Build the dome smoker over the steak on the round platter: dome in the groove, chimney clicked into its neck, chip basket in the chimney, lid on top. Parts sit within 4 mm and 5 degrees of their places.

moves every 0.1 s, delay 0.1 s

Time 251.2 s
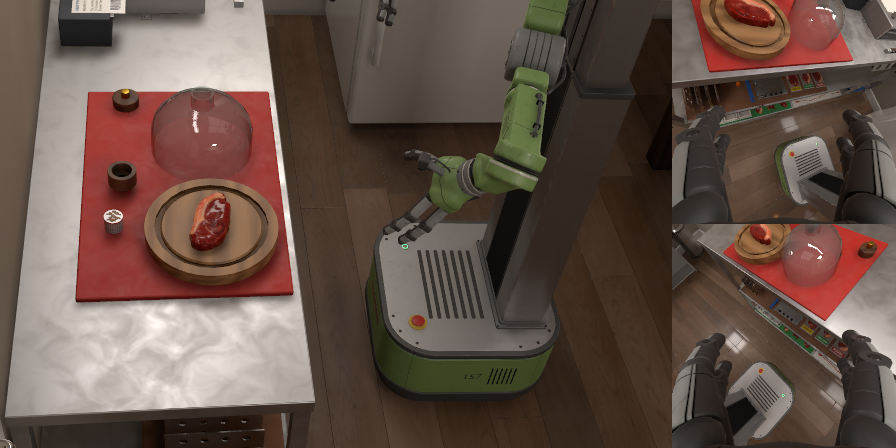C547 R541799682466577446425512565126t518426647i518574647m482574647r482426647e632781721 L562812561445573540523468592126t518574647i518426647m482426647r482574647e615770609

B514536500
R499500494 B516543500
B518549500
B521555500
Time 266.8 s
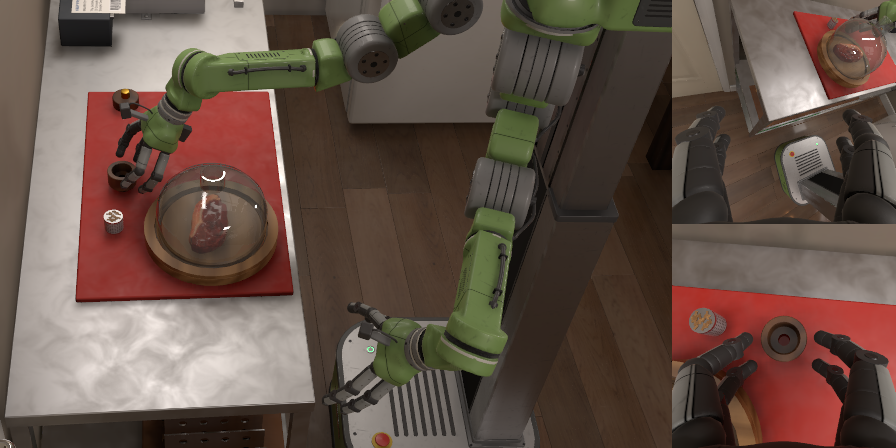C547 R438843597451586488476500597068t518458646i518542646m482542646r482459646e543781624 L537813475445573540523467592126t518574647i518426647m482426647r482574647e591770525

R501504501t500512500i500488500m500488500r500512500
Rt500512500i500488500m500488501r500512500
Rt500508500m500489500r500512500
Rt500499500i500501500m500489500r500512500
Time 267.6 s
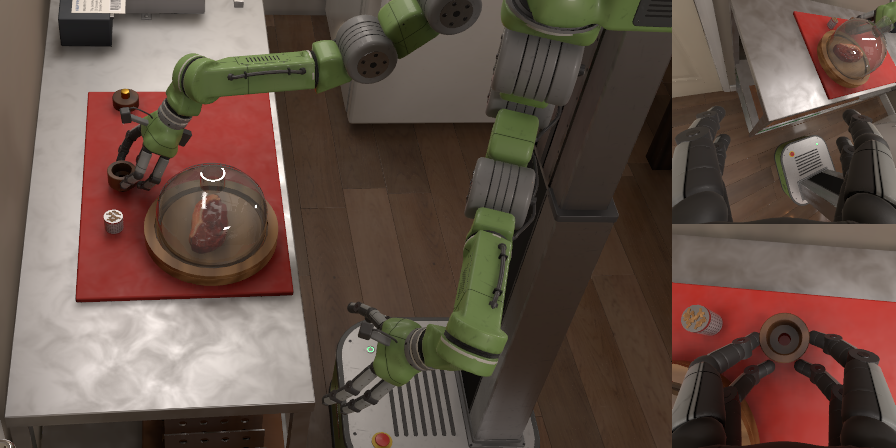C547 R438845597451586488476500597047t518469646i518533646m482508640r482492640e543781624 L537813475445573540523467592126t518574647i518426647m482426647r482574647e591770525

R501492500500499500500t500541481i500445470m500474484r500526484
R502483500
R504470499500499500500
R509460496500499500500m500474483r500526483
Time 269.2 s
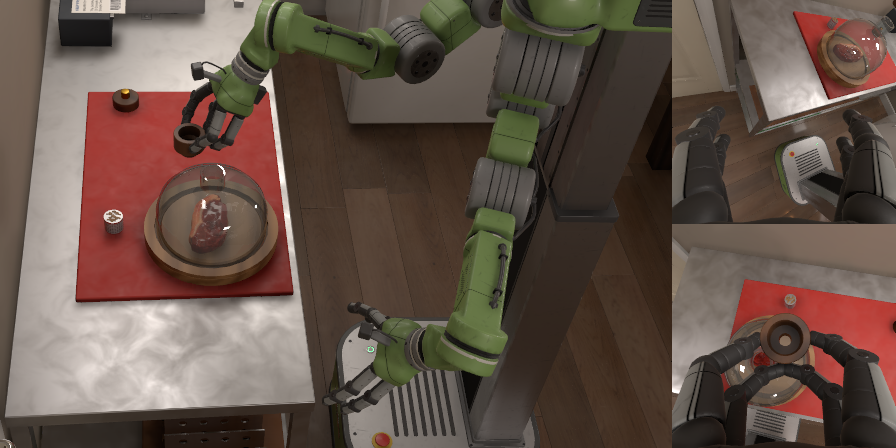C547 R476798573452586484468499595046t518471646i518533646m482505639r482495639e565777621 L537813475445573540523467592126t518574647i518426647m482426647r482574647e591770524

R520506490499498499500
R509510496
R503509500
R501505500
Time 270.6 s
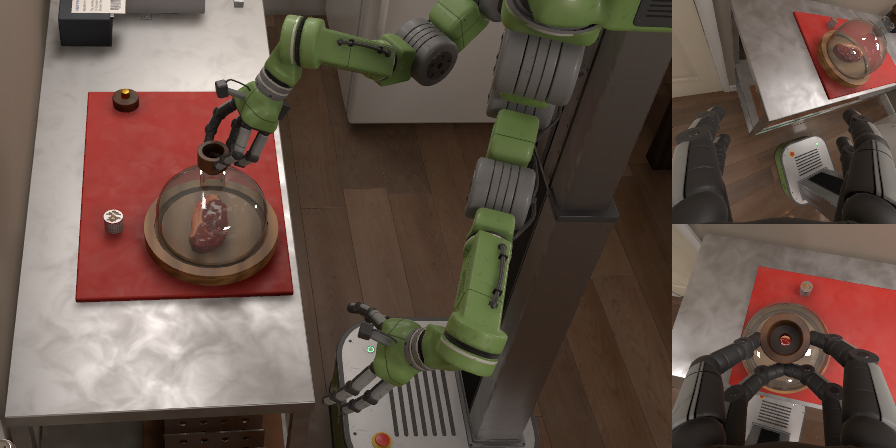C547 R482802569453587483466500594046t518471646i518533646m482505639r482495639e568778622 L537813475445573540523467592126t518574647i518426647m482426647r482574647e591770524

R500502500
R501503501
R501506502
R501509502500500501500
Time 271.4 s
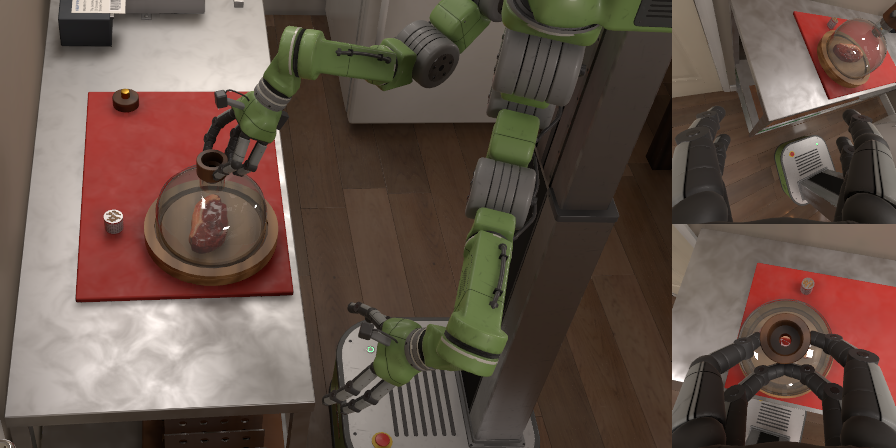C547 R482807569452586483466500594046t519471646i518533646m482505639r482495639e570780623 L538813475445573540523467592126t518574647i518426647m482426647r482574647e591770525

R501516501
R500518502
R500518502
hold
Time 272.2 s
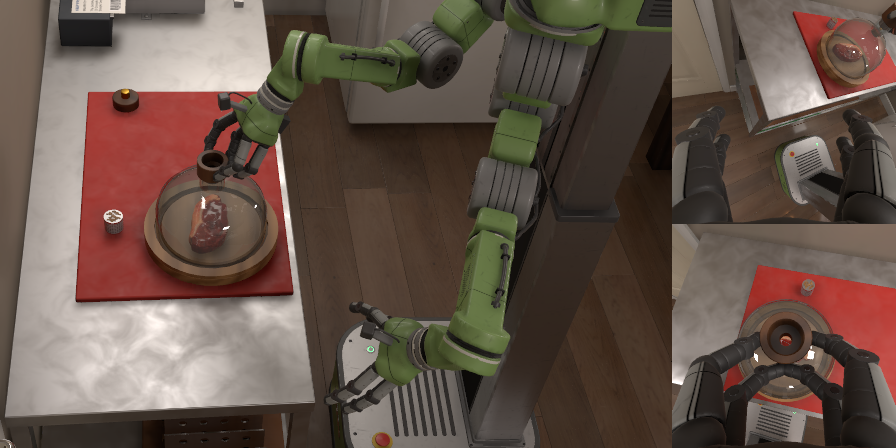C547 R482808569450585482466500594045t519472645i518533646m482505639r482495639e571781624 L538813475445573540523467592126t518574647i518426647m482426647r482574647e591770524

R500498501
R500496501
R500495501
hold
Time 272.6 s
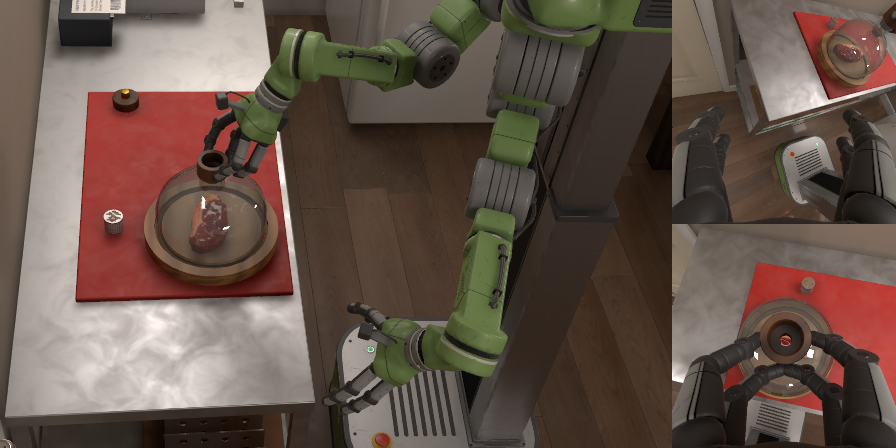C547 R482808569453586483466500594045t519472645i518533646m482505639r482495639e570780623 L537813475445573540523467592126t518574647i518426647m482426647r482574647e591770524

hold
hold
hold
hold
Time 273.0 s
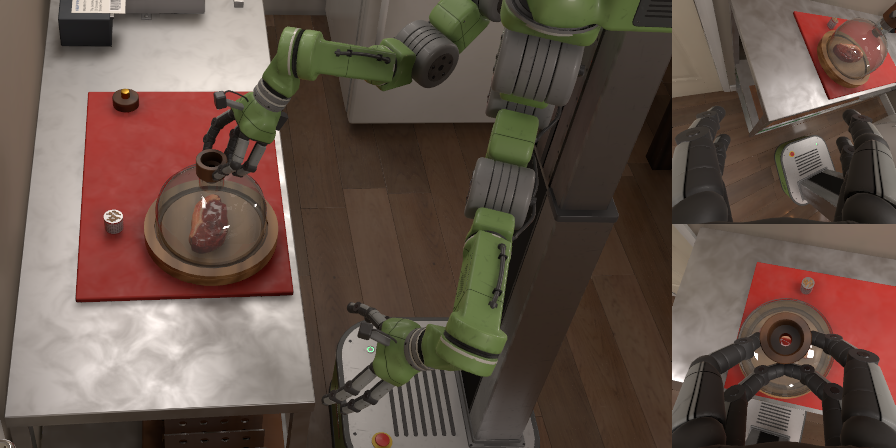C547 R482807569453587483466500594046t518472646i518533646m482505639r482495639e570780623 L537813475445573540523467592126t518574647i518426647m482426647r482574647e591770525

R501499502t500527490i500460485m500482489r500518489
R501500502t500507499i500490499m500495498r500505498
R502500501t500499500i500501500m500501500r500499500
Rt500499500m500501500r500499500
R501500501t500499500i500501500m500501500r500499500
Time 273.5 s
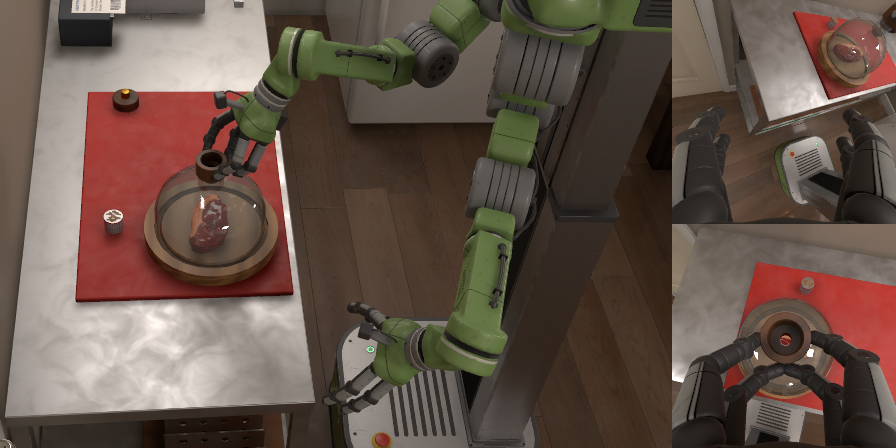C547 R482808569453586483466500594050t518470646i518536647m482507640r482493640e570780623 L537813475445573540523467592126t518574647i518426647m482426647r482574647e591770525

Rt500498500i500501500m500501500r500499500
Rt500493500i500505500m500511503r500489503
Rt500487500i500512499m500527505r500473505
Rt500488500m500530505r500470505
Rt500494500i500506500m500524503r500477503
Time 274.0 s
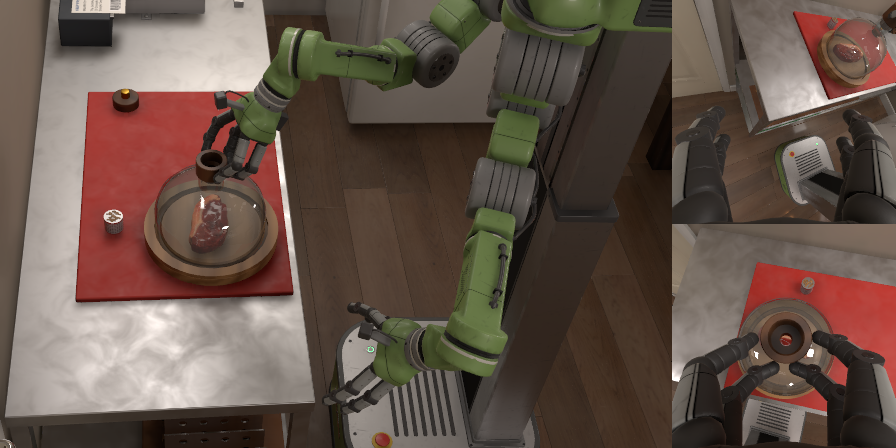C547 R482808569453586483466500594069t518459646i518544646m482524644r482476645e570780623 L537813475445573540523467592126t518574647i518426647m482426647r482574647e591770524

Rt500500501i500500501r500488501
R501497501i500497500r500494500
R501490501t500501500i500496500m500503500r500497500
R500481501t500503500m500496501r500504501
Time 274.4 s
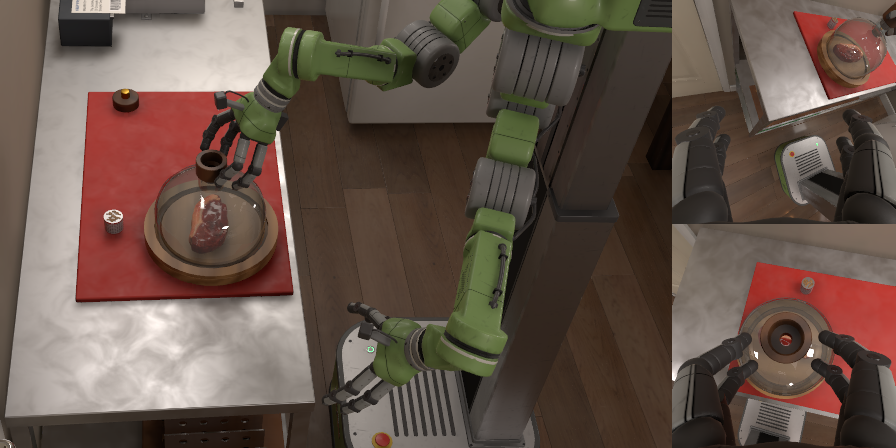C547 R482807569453586483466500594073t518457647i518546647m482542646r482459646e569780623 L537813475445573540523467592126t518574647i518426647m482426647r482574647e591770524

R495471501t500508500i500493500m500495500r500505500
R486467500500499499500t500510500i500488500m500495500r500505500
R469477499t500505500m500495500r500505500
R454491499501499499500t500504500i500495500m500495500r500505500
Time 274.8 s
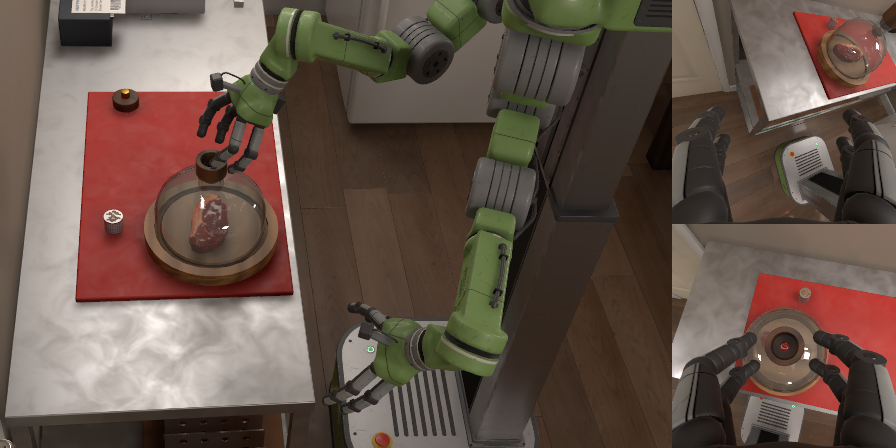C547 R477795569453587482465500594055t518466647i518536647m482537646r482463647e561774619 L537813475445573540523467592126t518574647i518426647m482426647r482574647e591770525

R446502498t500502500m500498500r500502500
R444508498500499500500t500510498i500488498m500488498r500512498
R446514498t500501500i500498500m500498500r500502500
R449518498500499501500t500498500
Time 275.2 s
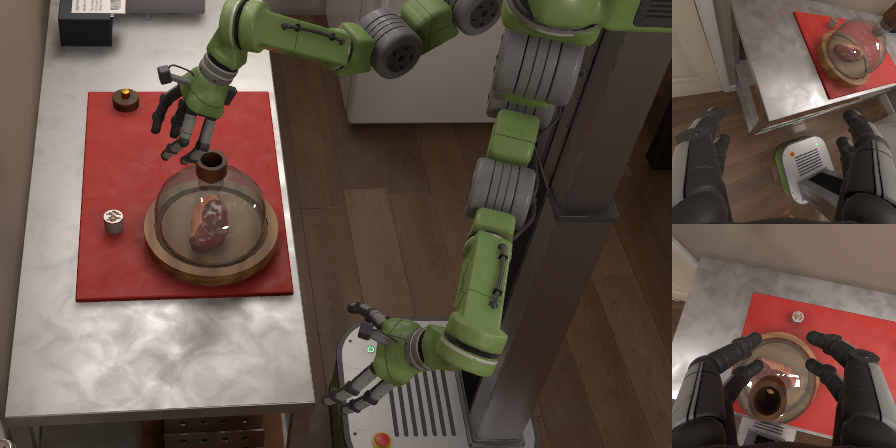C547 R454797568455588483464500593040t518472646i518528646m482529646r482471646e544767613 L537813475445573540523467592126t518574647i518426647m482426647r482574647e591770525

R454527499500498500500
R461536499
R470545500
R479550500500499501500i500501500
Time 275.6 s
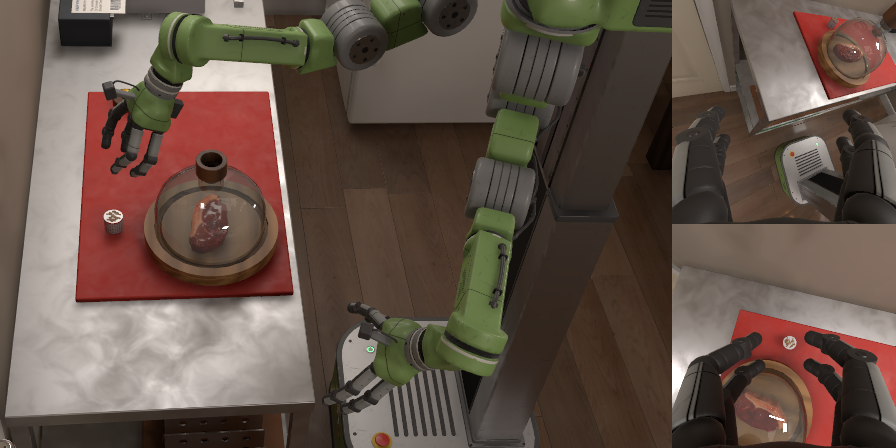C547 R436810567457588482462500592047t518468646i518531647m482532646r482469647e531763610 L537813475445573540523467592126t518574647i518426647m482426647r482574647e591770525

R488551501
R494546501499499501500
R498534501
R500521501500499501500
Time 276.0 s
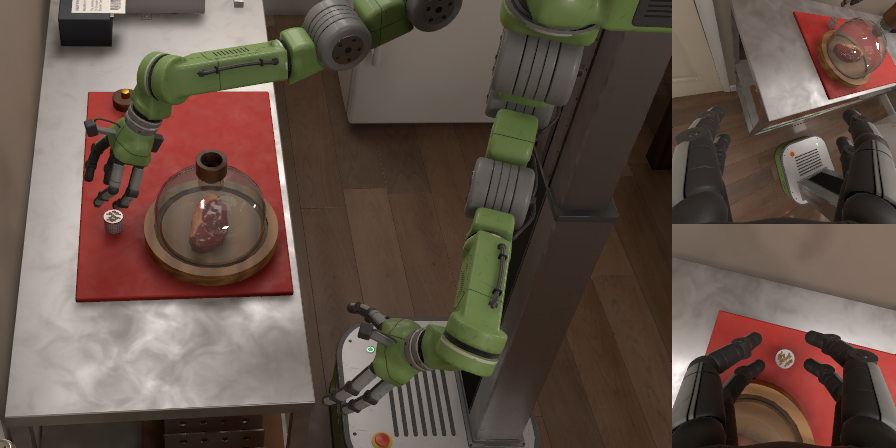C547 R430830567457589482461500592048t518468646i518532647m482532646r482468647e527764610 L537813475445573540523467592126t518574647i518426647m482426647r482574647e591769525

R502510501
hold
hold
hold
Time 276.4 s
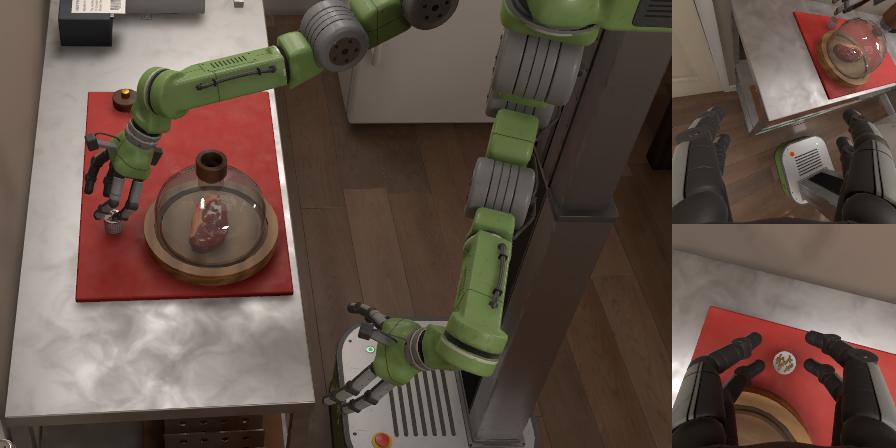C547 R430834567457588481460500592048t518468646i518532647m482532646r482468647e527764609 L537813475445573540523467592126t518574647i518426647m482426647r482574647e591769525

R501508502
R501516502
R501518501
R501514501t500502500i500497500m500497500r500503500
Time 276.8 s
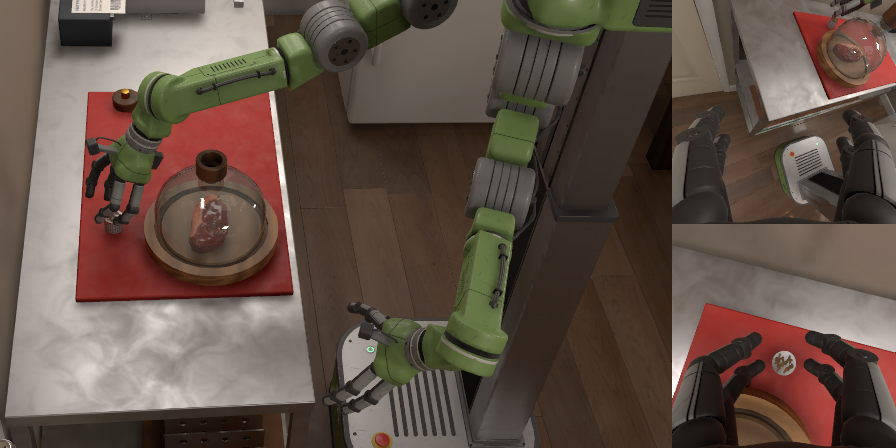C547 R430838567457588481460500592048t518468646i518532647m482532646r482468647e526764609 L537813475445573540523467592126t518574647i518426647m482426647r482574647e591770525

R502509501t500508500i500495500m500495500r500505500
R502504501t500505500i500495500r500505500
Rt500505500i500495500m500495500r500505500
R501499501t500504500i500495500m500495500r500505500
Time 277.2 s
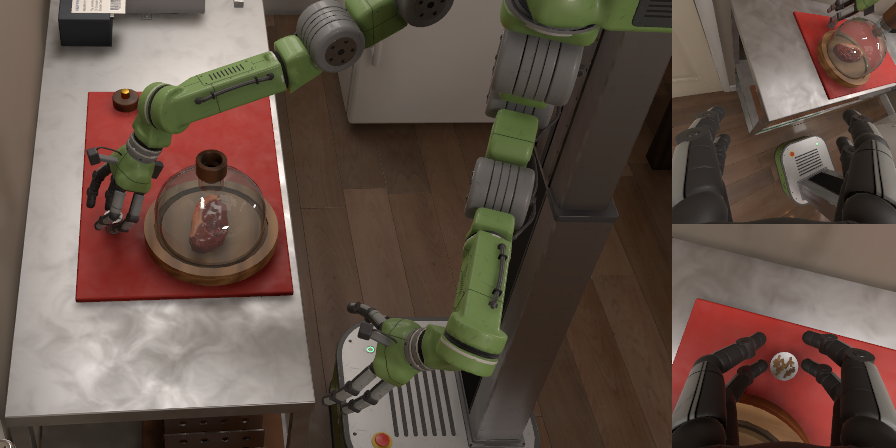C547 R430842567457588481460500592037t518474646i518527647m482527646r482473647e525764609 L537813475445573540523467592126t518574647i518426647m482426647r482574647e591769525

Rt500501500i500499500m500499500r500501500
Rt500504499i500494499m500494499r500506499
Rt500508498i500488497m500488497r500512497
Rt500511497i500484495m500483495r500517495
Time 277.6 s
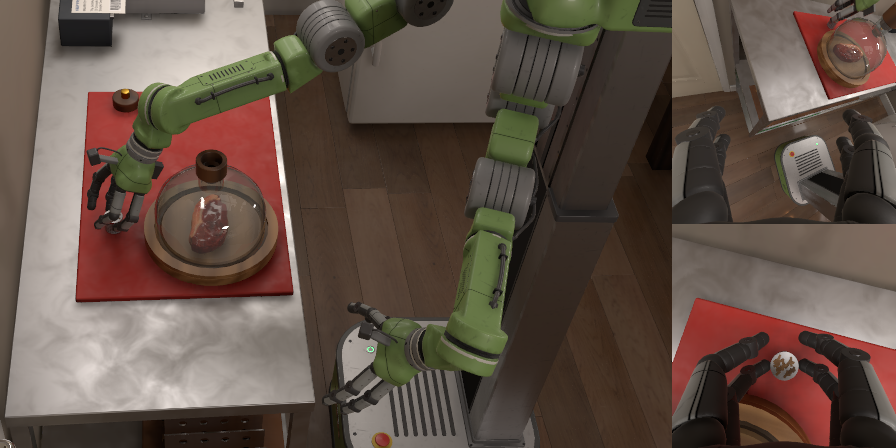C547 R430842567457588481460500592028t518478646i518522646m482524646r482477646e525764609 L537813475445573540523467592126t518574647i518426647m482426647r482574647e591769525

hold
Rt500494502i500508503m500499500r500500501
Rt500491503
R501498502
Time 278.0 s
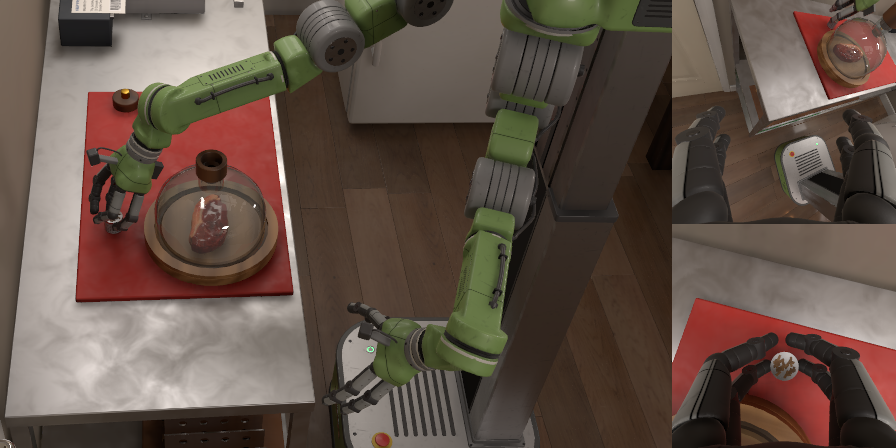C547 R430842567457588481460500592017t518482645i518515645m482523647r482477647e525764609 L537813475445573540523467592126t518574647i518426647m482426647r482574647e591769525

Rr500502499
Rm500498500
Rr500503499
Rr500503499
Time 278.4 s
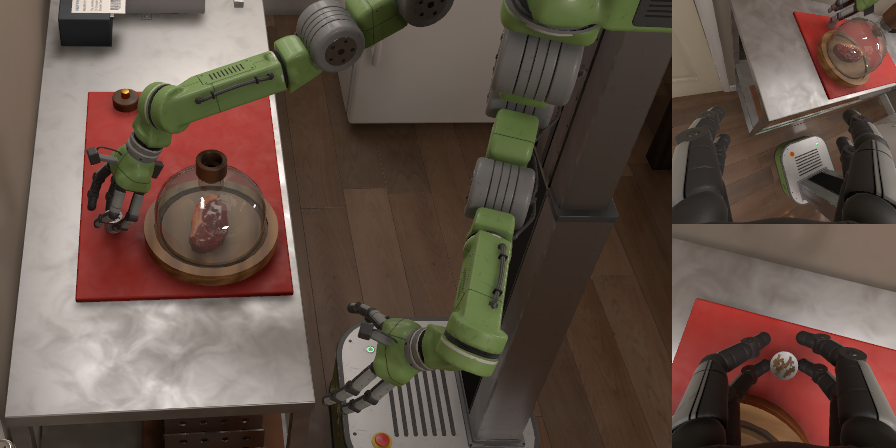C547 R430842568457588481460500592028t518478647i518522647m482524647r482476647e525764609 L537813475445573540523467592126t518574647i518426647m482426647r482574647e591769525

hold
R502494501m500497500r500503499
R502487501r500503499
R503475501m500496499
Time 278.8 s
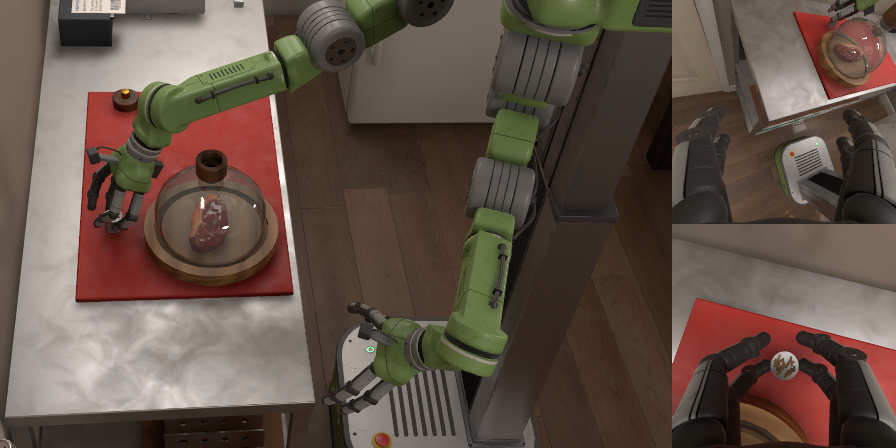C547 R430841567457588481460500592028t518478647i518522647m482524647r482477647e526764609 L537813475445573540523467592126t518574647i518426647m482426647r482574647e591769525

R504461501500501500500r500504499
R508452501
R512449502500501500500m500496499
R518450501500501500500
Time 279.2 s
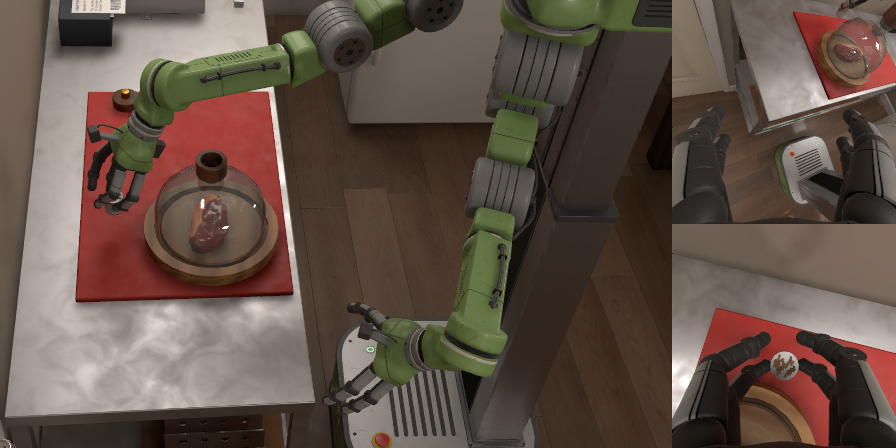C547 R432824567456588482461500592028t518478647i518522647m482523647r482477647e531765611 L537813475445573540523467592126t518574647i518426647m482426647r482574647e591769525

R523452501500502500500m500495498
R528456501
R533459502500501499500r500505499
R539463502500501499500
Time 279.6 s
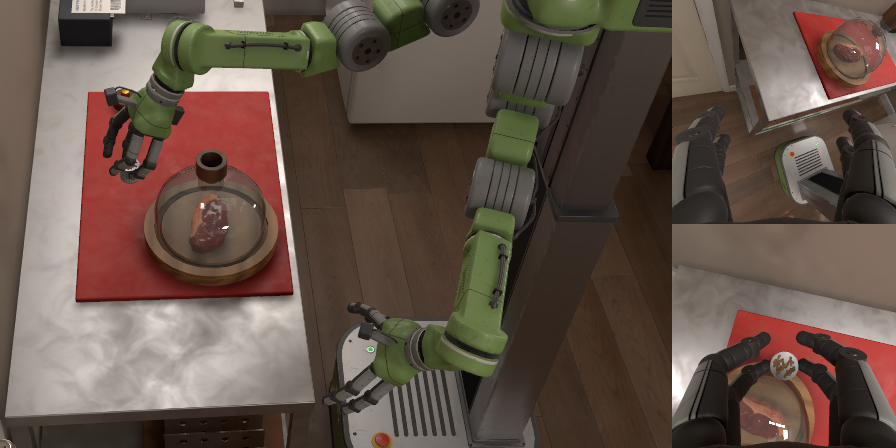C547 R442804567455588482463500593028t518478647i518522647m482523647r482477647e540765612 L537813475445573540523467592126t518574647i518426647m482426647r482574647e591769525

R543467502500501499500
R545471502500501499500m500495499
R546473502
R543481501501501499500r500506499
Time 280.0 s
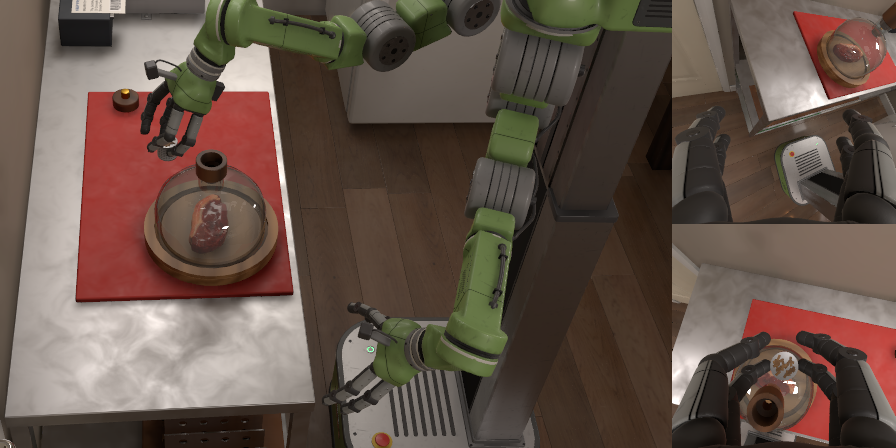C547 R460791567455588483464500593028t518478647i518522647m482523647r482477647e552765614 L537813475445573540523467592126t518574647i518426647m482426647r482574647e591769525

R537493501501502499500m500494499
R527504501
R514510501
R505510501m500494498
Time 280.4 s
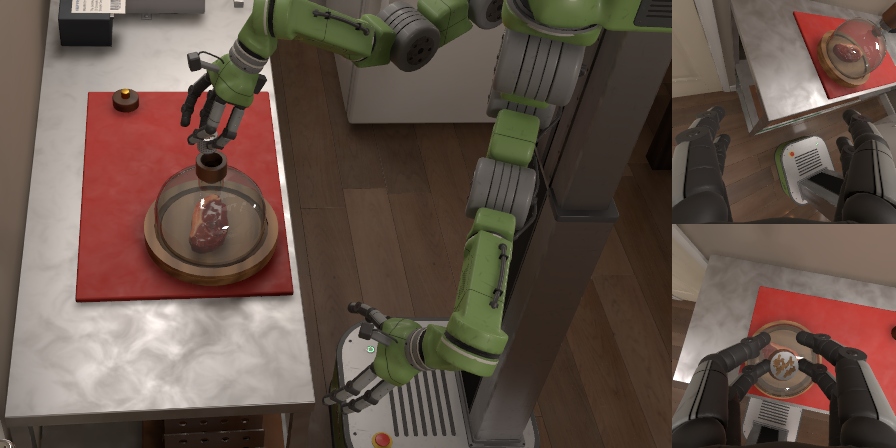C547 R474788567455588484466499594028t518478647i518522647m482523647r482477647e559767617 L537813475445573540523467592126t518574647i518426647m482426647r482574647e591770524

R502507501r500506498
R501505501
Rm500494498r500507498
hold
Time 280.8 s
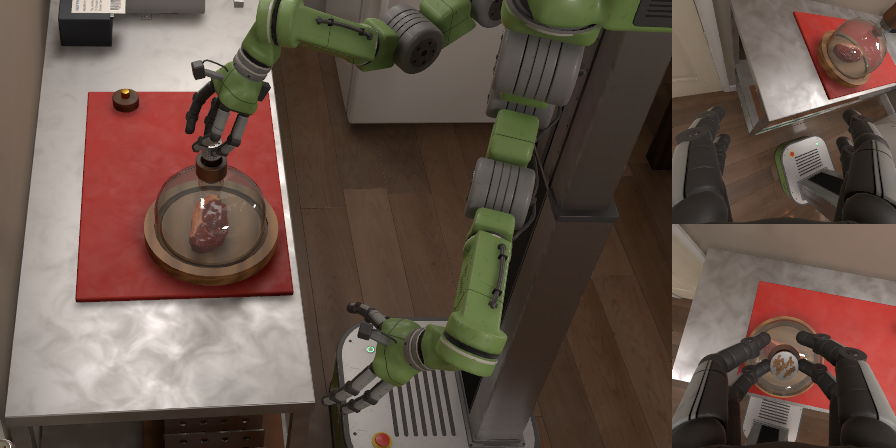C547 R474792567455588484466500594028t518478647i518522647m482523647r482477647e560768617 L537813475445573540523467592126t518574647i518426647m482426647r482574647e591770525

Rm500493498
R501500501
hold
hold
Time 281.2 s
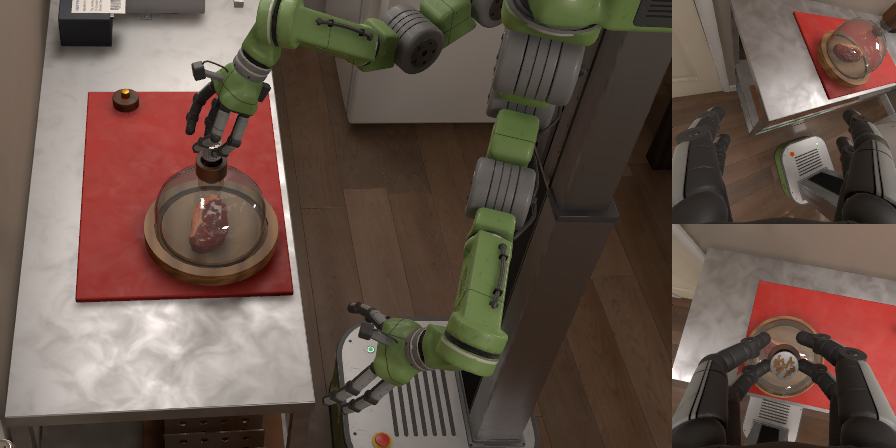C547 R474792567455588484466500594028t518478647i518522647m482523647r482477647e560768617 L537813475445573540523467592126t518574647i518426647m482426647r482574647e591770525

hold
R501501501r500507498
R501504501m500492498
R501507501
R501509501
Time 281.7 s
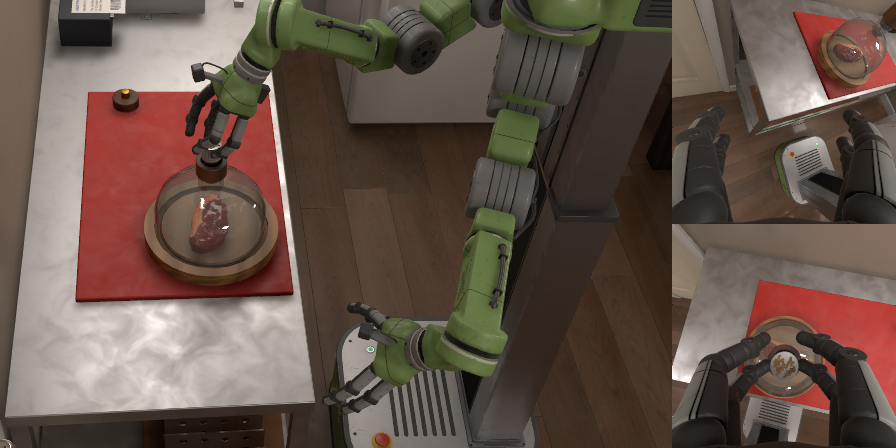C547 R474793567455588484466500594028t518478647i518522647m482523647r482477647e560769617 L537813475445573540523467592126t518574647i518426647m482426647r482574647e591770525

R501510501r500508498
R501509501
R501505501
R501501501
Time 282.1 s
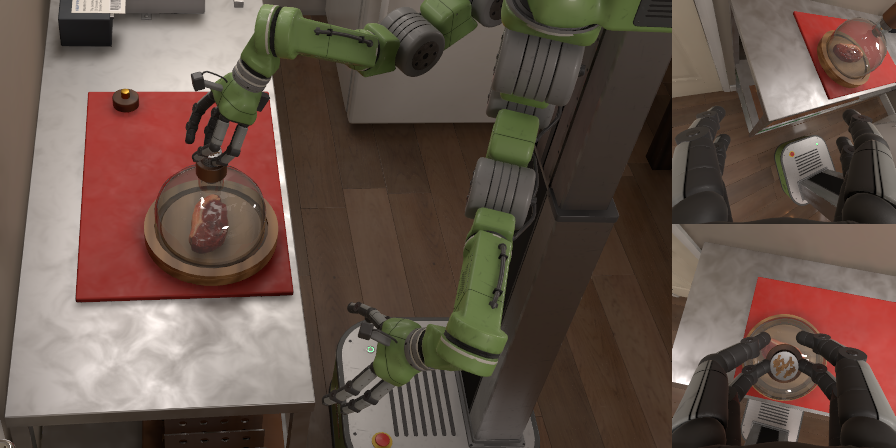C547 R474797567456588484466500594028t518478647i518522647m482523647r482477647e561770618 L537813475445573540523467592126t518574647i518426647m482426647r482574647e591770525

hold
hold
R501500501t500497500i500503500m500494499r500505498
R501501501t500491500i500509500m500501499r500499499
Rt500489500i500512500m500506499r500493499
